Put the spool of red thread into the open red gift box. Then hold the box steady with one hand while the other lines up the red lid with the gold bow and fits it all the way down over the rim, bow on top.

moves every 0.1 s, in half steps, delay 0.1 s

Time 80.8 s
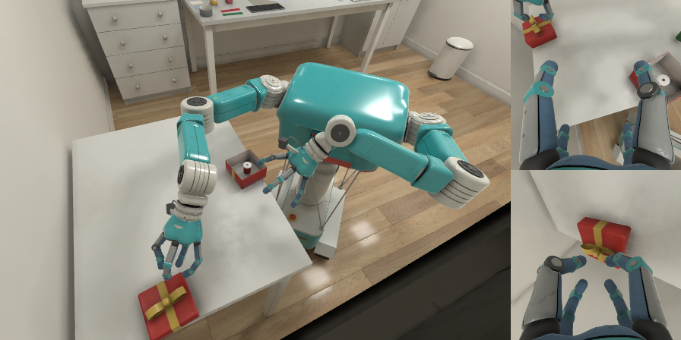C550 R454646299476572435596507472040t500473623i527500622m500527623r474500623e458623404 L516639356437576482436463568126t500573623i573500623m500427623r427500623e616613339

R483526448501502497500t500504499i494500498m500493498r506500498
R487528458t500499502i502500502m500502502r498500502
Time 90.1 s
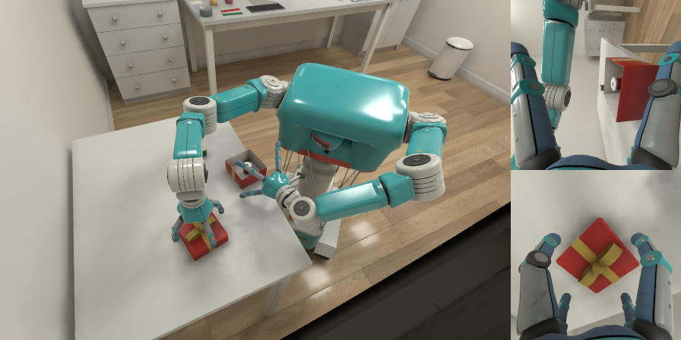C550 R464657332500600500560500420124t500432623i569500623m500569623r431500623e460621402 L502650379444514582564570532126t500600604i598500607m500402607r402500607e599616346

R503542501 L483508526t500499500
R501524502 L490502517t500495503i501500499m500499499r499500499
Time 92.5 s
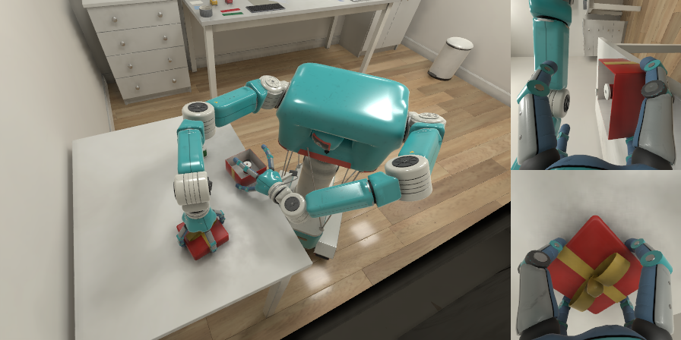C550 R465666332500600500557500418105t500440624i559500623m500558623r441500623e459626403 L499655385444514582564570532126t500579619i570500623m500432624r422500619e595620348

Lt500505497i501500500m500497499r502500502
Lt500504498i507500498m500493498
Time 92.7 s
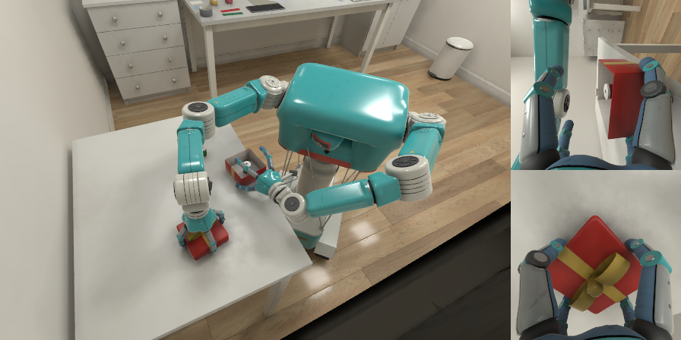C550 R465666332500600500557500418104t500440624i559500623m500558623r442500623e459626403 L499655385444514582564570532126t500579619i565500624m500437625r422500619e595620348

Li507500498m500493498
Lt500498501i507500497m500493497
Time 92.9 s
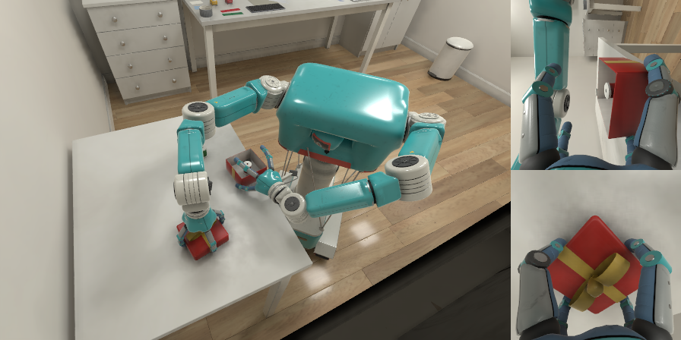C550 R465666332500600500557500418104t500440624i559500623m500558623r442500623e459626403 L499655385444514582564570532126t500583617i569500624m500432624r421500620e595620348

Lt501497502i507500497m500493497r502500501
Lt501497502i507500497m500493497
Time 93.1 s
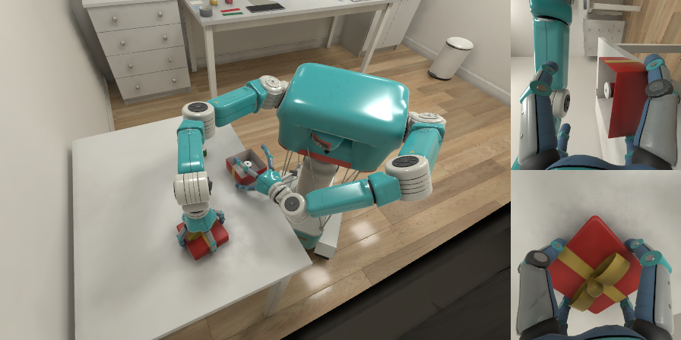C550 R465666332500600500557500418104t500440624i559500623m500558623r442500623e459626403 L499655385444514582564570532126t500583617i573500622m500429623r421500620e595620348

Lt501498501i507500497m500493497r501500501
Lt501499501i507500497m500493497
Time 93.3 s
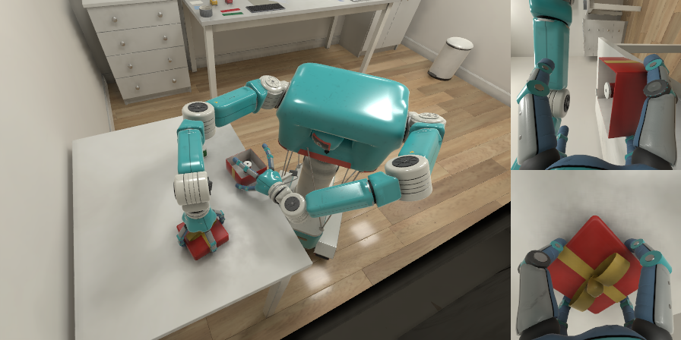C550 R465666332500600500557500418104t500440624i559500623m500558623r442500623e459626403 L499655385444514582564570532126t500583617i577500620m500425621r420500620e595620348

Lt501500500i507500496m500493496
hold
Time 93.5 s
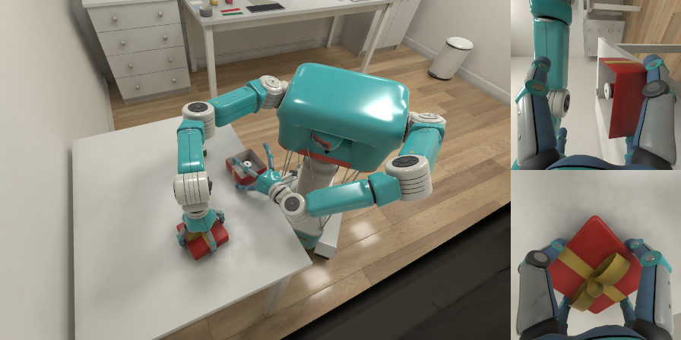C550 R465666332500600500557500418104t500440624i559500623m500558623r442500623e459626403 L499655385444514582564570532126t500583618i581500619m500421619r419500619e595620348

hold
hold
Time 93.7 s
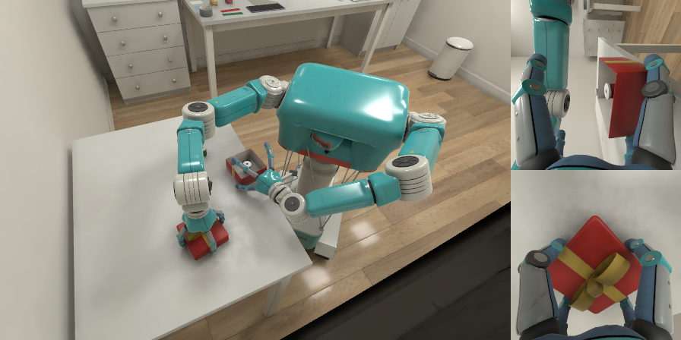C550 R465666332500600500557500418104t500440624i559500623m500558623r442500623e459626403 L499655385444514582564570532126t500583617i584500617m500418617r419500619e595620348

hold
R501474502
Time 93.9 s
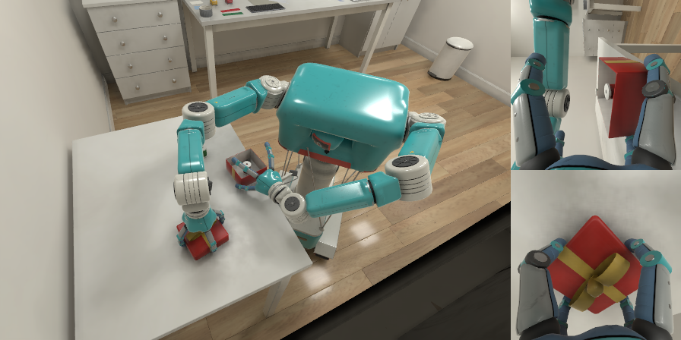C550 R465666332500600500557500418104t500440624i559500623m500558623r442500623e459626403 L499655385444514582564570532126t500583617i585500616m500417617r420500620e595620348

R501448502
R499420509500496500500
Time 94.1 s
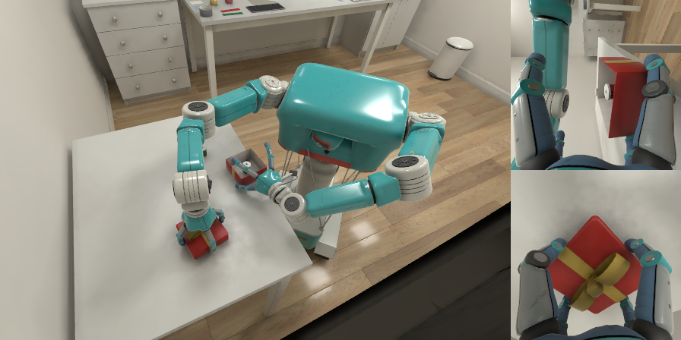C550 R465663332500600501557500418104t500440624i559500623m500558623r442500623e459625403 L499655385444514582564570532126t500583617i585500616m500417617r420500620e595620348

R496410521500492500500
R487430548500480500500e474450543 Le500500500
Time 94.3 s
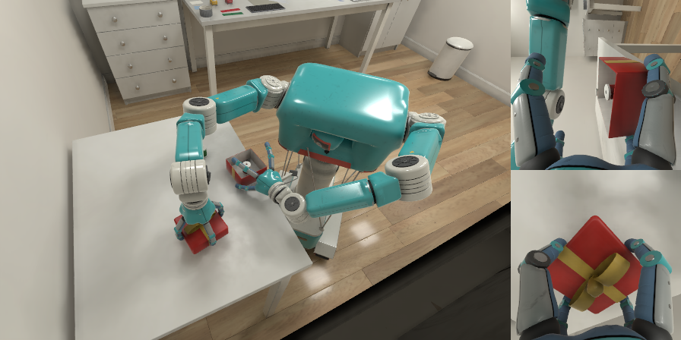C550 R464654333500600501559500419104t500440624i559500623m500558623r442500623e460621402 L499655385444514582564570532126t500583617i585500616m500417617r420500620e595620348

R481460575500468500500e451454576
R478486589500464500500e442476586
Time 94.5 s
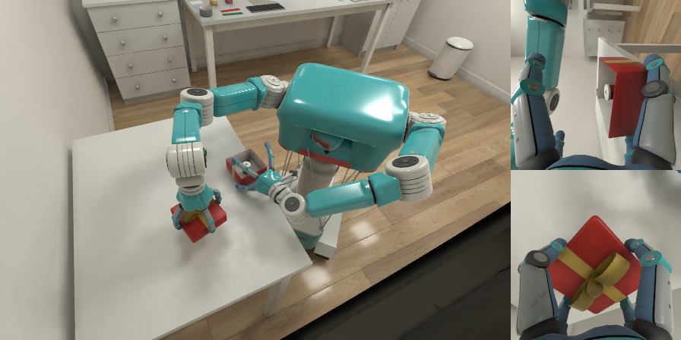C550 R463648339500600500566500425104t500440624i559500623m500558623r442500623e458616406 L499655385444514582564570532126t500583617i585500616m500417617r420500620e595620348

R480496588502464499500e448494584
R480500588502464499500
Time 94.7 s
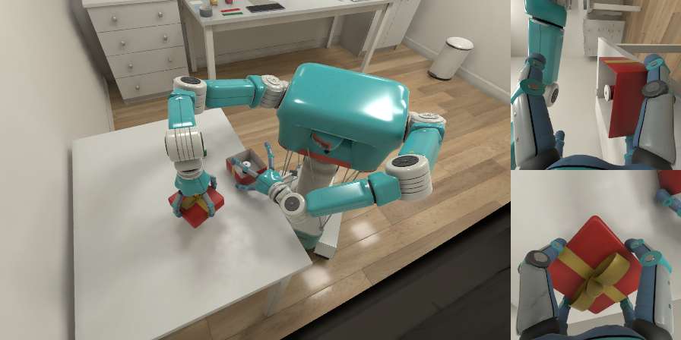C550 R460648349499600500576500435104t500440624i559500623m500558623r442500623e452613415 L499655385444514582564570532126t500583617i585500616m500417617r420500620e595620348

R480496588501464497500
R480496588500462500500
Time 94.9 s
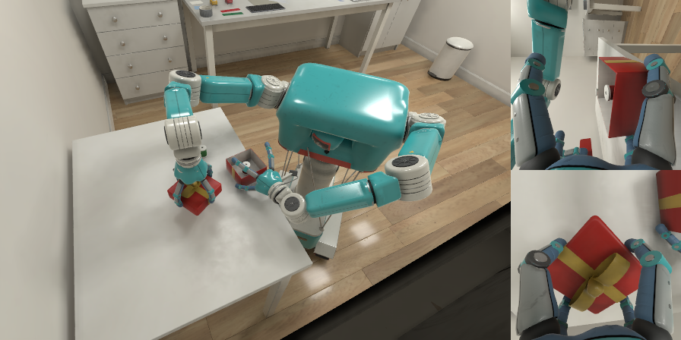C550 R458648358500600500584500445104t500440624i559500623m500558623r442500623e446613424 L499655385444514582564570532126t500583617i585500616m500417617r420500620e595620348

R480498588500462500500
R481498586502464499500
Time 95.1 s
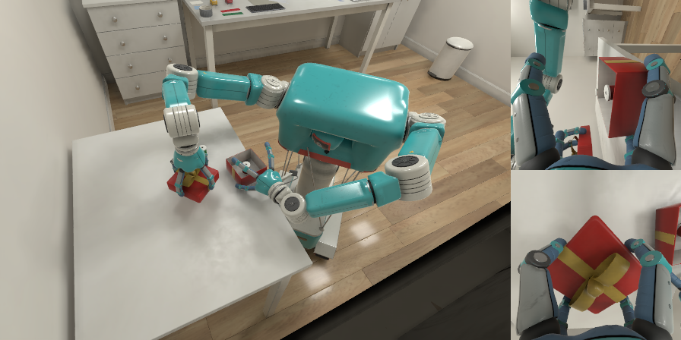C550 R456648368499600500591501458104t500440624i559500623m500558623r442500623e442613433 L499655385444514582564570532126t500583617i585500616m500417617r420500620e595620348

R486498581502464499500
R499498572502462499500
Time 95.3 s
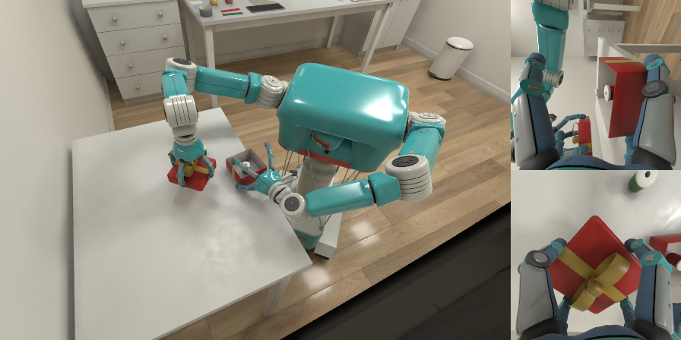C550 R454648377500600500596500470104t500440624i559500623m500558623r442500623e440613442 L499655385444514582564570532126t500583617i585500616m500417617r420500620e595620348

R513496559502462499500
R528496547502464499500
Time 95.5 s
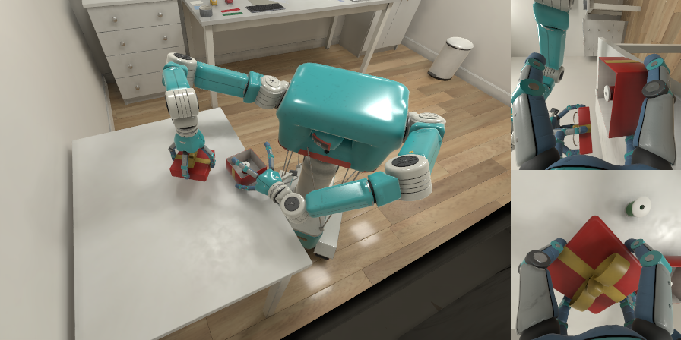C550 R454648384500600500599500484104t500440624i559500623m500558623r442500623e439613450 L499655385444514582564570532126t500583617i585500616m500417617r420500620e595620348

R539496538499464498500
R544496534500464500500
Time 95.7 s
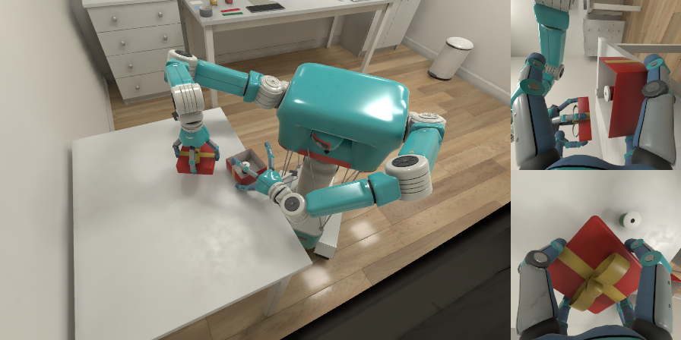C550 R457648388500600500600500498104t500440624i559500623m500558623r442500623e439612454 L499655385444514582564570532126t500583617i585500616m500417617r420500620e595620348

R542496535500464500500
R544496534500462500500
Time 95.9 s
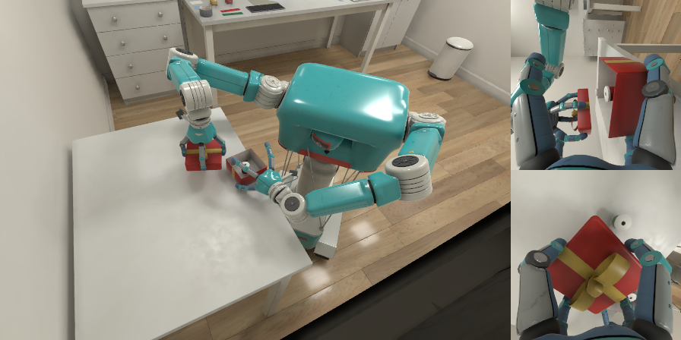C550 R462648392499600500599501511104t500440624i559500623m500558623r442500623e439612457 L499655385444514582564570532126t500583617i585500616m500417617r420500620e595620348

R544498534502462499500
R544496534502464499500
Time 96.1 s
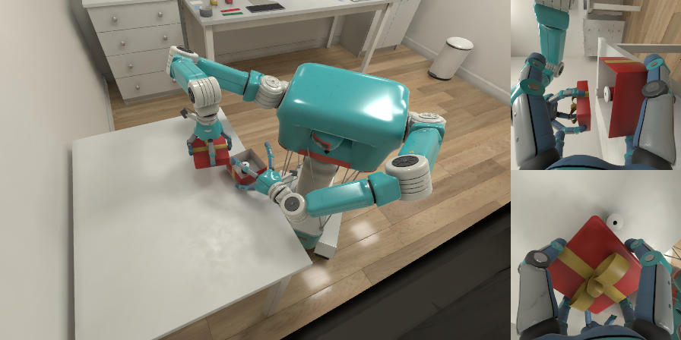C550 R467648396499600500597501526104t500440624i559500623m500558623r442500623e439612459 L499655385444514582564570532126t500583617i585500616m500417617r420500620e595620348

R545496531499464498500
R558496520499466498500
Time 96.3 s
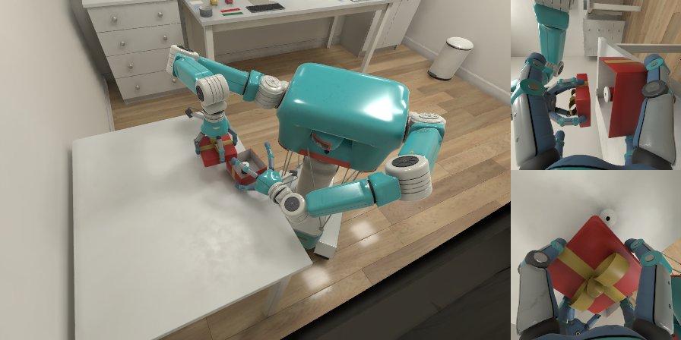C550 R471648399499600500592501538104t500440624i559500623m500558623r442500623e439611460 L499655385444514582564570532126t500583617i585500616m500417617r420500620e595620348

R572496501500470500500e502490458
R581498476500482500500e505492422
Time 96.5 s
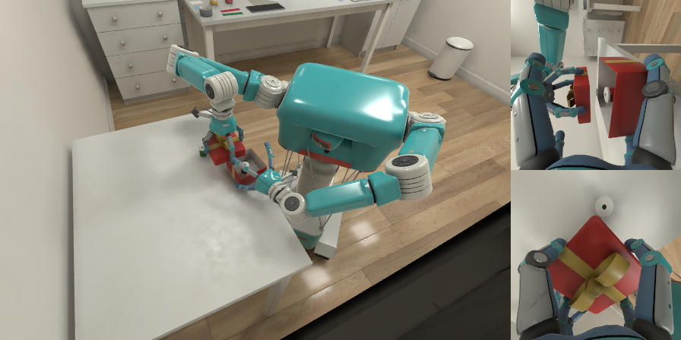C550 R478648401499600500587501550104t500440624i559500623m500558623r442500623e439611460 L499655385444514582564570532126t500583617i585500616m500417617r420500620e595620348

R580498457e511494400
R564498457e514496412
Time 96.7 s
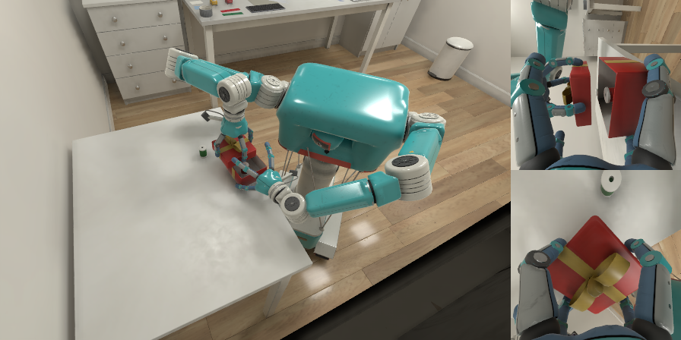C550 R487648397499600500584501554104t500440624i559500623m500558623r442500623e440610452 L499655385444514582564570532126t500583617i585500616m500417617r420500620e595620348

R544496469500500500500
R523496487
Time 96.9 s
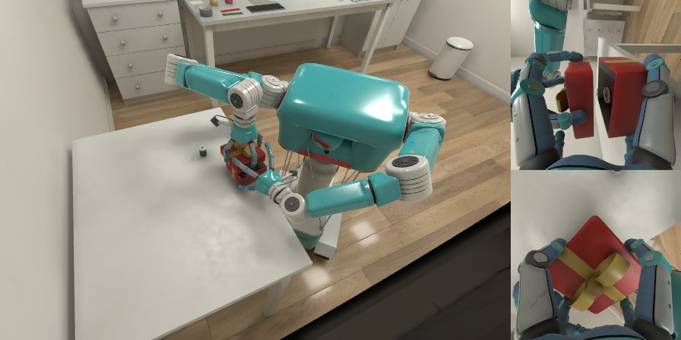C550 R493648393499600500584501554104t500440624i559500623m500558623r442500623e441609442 L499655385444514582564570532126t500583617i585500616m500417617r420500620e595620348

R509498496
R503498501499500498500
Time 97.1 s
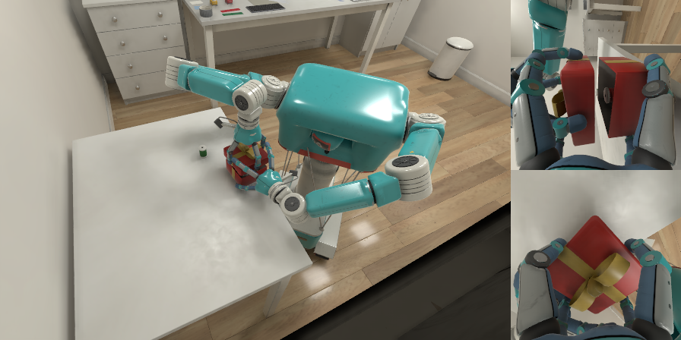C550 R495648391499600500584501554104t500440624i559500623m500558623r442500623e442609438 L499655385444514582564570532126t500583617i585500616m500417617r420500620e595620348

hold
hold
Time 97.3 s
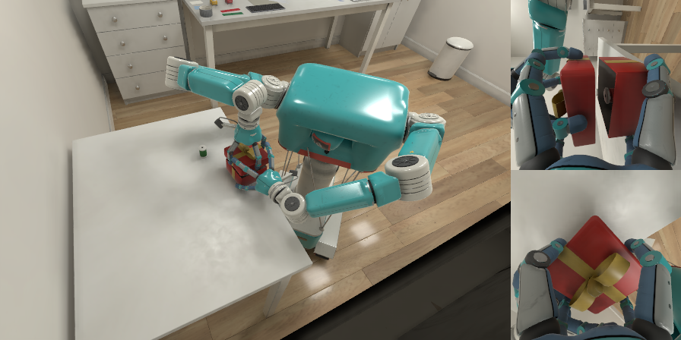C550 R495648391500600500584500554104t500440624i559500623m500558623r442500623e442609438 L499655385444514582564570532126t500583617i585500616m500417617r420500620e595620348

R496506502498500496500
R494514502497500493500
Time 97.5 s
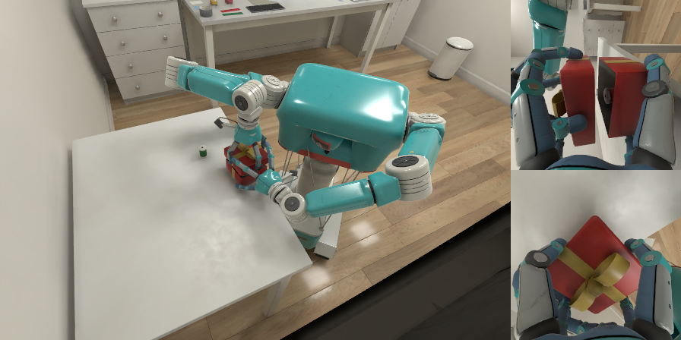C550 R495648391500600500584500554104t500440624i559500623m500558623r442500623e442609438 L499655385444514582564570532126t500583617i585500616m500417617r420500620e595620348

R497518503496500491500
R501514502
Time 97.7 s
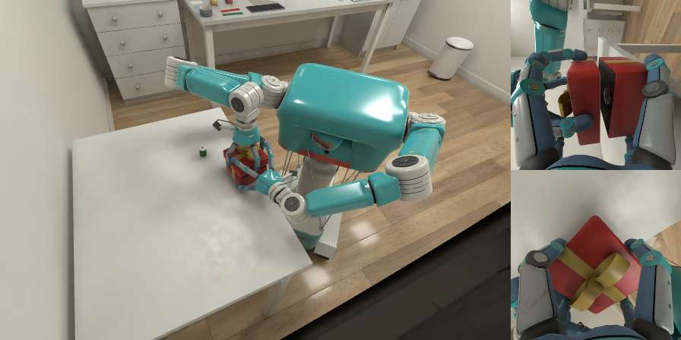C550 R494651391503600499584498554104t500440624i559500623m500558623r442500623e441610440 L499655385444514582564570532126t500583617i585500616m500417617r420500620e595620348

R501510502498500496500
R503508501
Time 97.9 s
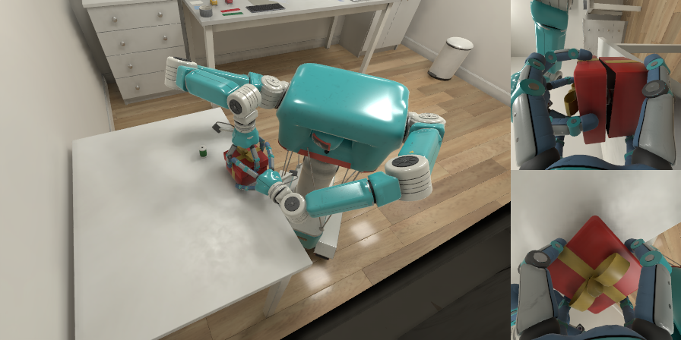C550 R494652391505600498584497554104t500440624i559500623m500558623r442500623e441611442 L499655385444514582564570532126t500583617i585500616m500417617r420500620e595620348

R506504500
R508500499501500502500
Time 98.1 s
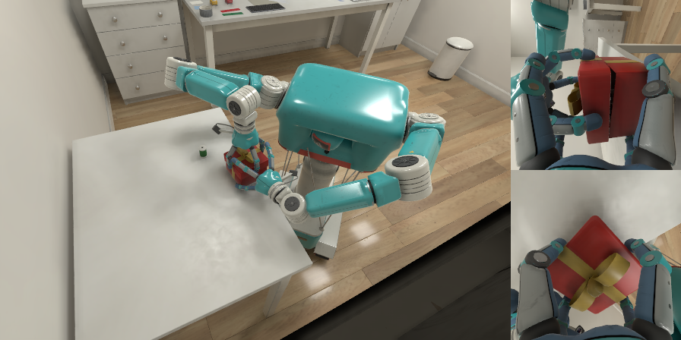C550 R494653391506600498584496554104t500440624i559500623m500558623r442500623e441612442 L499655385444514582564570532126t500583617i585500616m500417617r420500620e595620348

R508500499502500504500i480499501m501480501r520499501
R504504500502500506500i480499501r519499501
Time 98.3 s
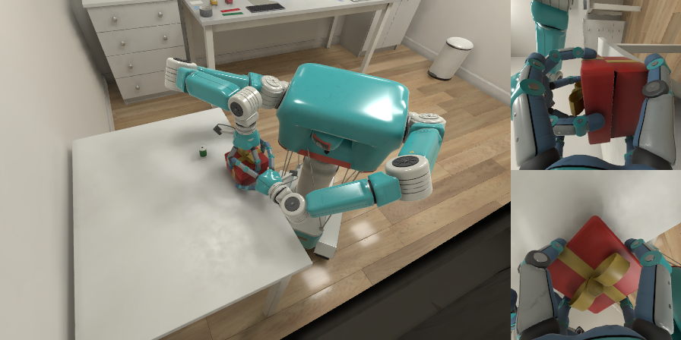C550 R495654391505600498584497554104t500440624i559500623m500558623r442500623e441612441 L499655385444514582564570532126t500584617i585500616m500417617r420500620e595620348

R503508501500500506500i480499500r519499500 Lt500499500i506500496m500493496
R501508502500500506500i480499501r519499500 Lt500501500
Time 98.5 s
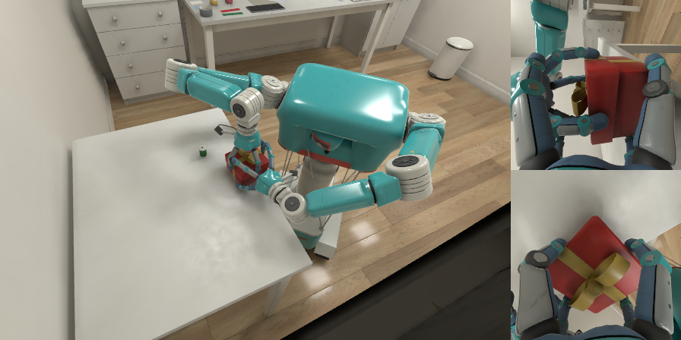C550 R495655391502600499584498554104t500440624i559500623m500558624r442500623e441612439 L499655385444514582564570532126t500584617i585500616m500417617r420500620e595620348

R501504502i480499501r520499500 Lt500502499i506500495m500494495
R501500502501500502500i480499500r520499500 Li506500495m500494495
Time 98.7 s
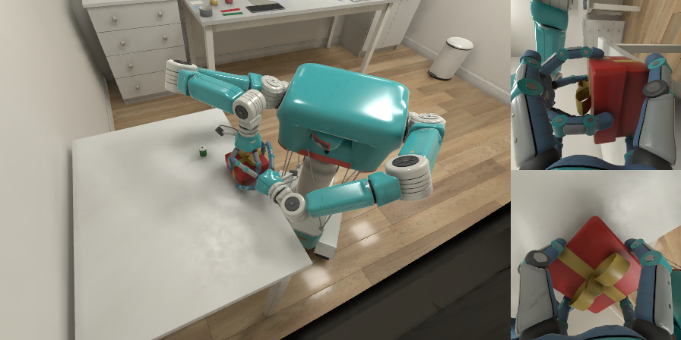C550 R495656391500600499584500554104t500440624i559500623m500558624r442500623e441612438 L499655385444514582564570532126t500585616i590500613m500411614r420500620e595620348

Ri480499500r520499500 Li506500495m500494495r501500501
Ri480498500m501481500r520499500 Li503500498m500497498
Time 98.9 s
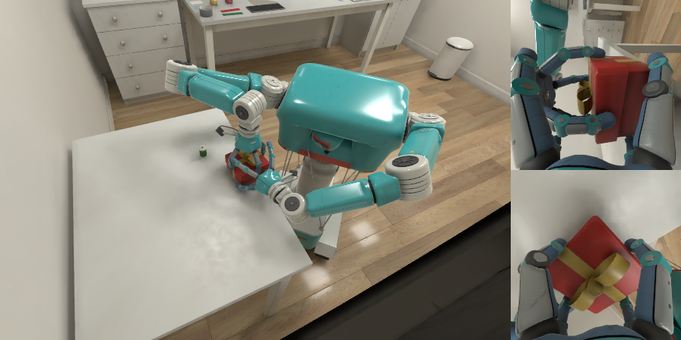C550 R495656391500600500584500554104t500440624i559500623m500558624r442500623e441612438 L499655385444514582564570532126t500586616i593500610m500409611r420500620e595620348

R501498502i480498501r520498500
R501506502i480498501m501481501r520498500
R501514502i480498501m501481501r520498500
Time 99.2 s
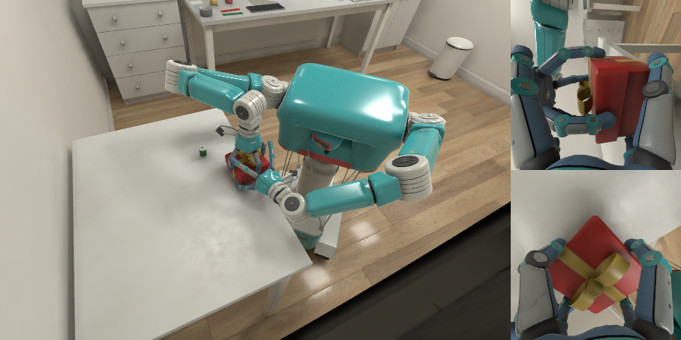C550 R495656391500600500584500554104t500440624i559500623m500558624r442500623e442612438 L499655385444514582564570532126t500586615i595500609m500407610r419500620e595620348

R501518502499500498500i480498500m501481500r520498500
R501516502i480498500m501480500r520498500
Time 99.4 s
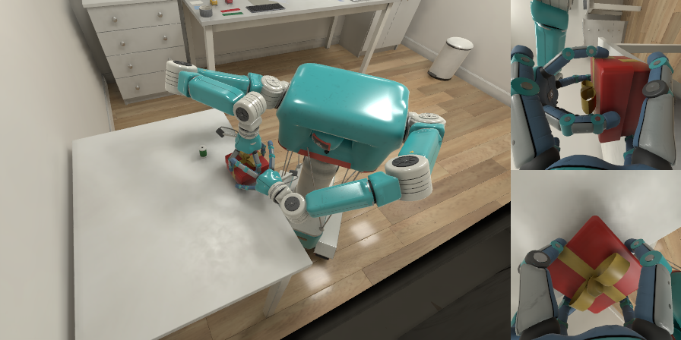C550 R495658391500600500584500554104t500440624i559500623m500558624r442500623e441613438 L499655385444514582564570532126t500586615i595500609m500407610r419500620e595620348

R501512502i480498500m501480500r519498500
R500508500i480498501m501480501r520498500
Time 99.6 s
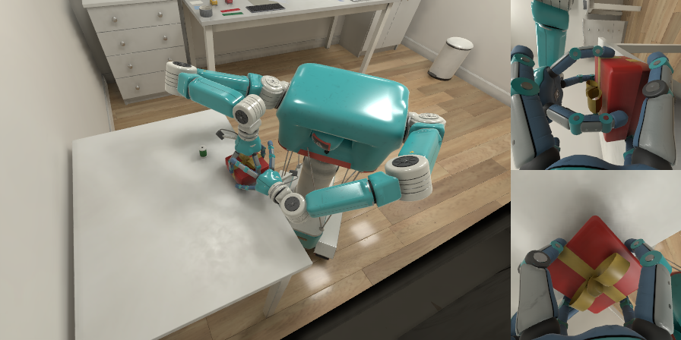C550 R495660391500600499584500554104t500440624i559500623m500558624r442500623e441613438 L499655385444514582564570532126t500586615i595500609m500407610r420500620e595620348

R501506502i480498501m501481501r520498500
Ri480498501m501480501r520498501
